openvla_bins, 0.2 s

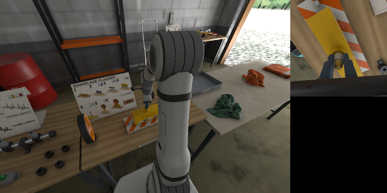R 12 63 753, 0 76 66, -1 -66 76, 20. Base. Camera 1559, 0 -75 -66

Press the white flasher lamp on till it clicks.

128 131 130 128 128 128 0 128 128 128
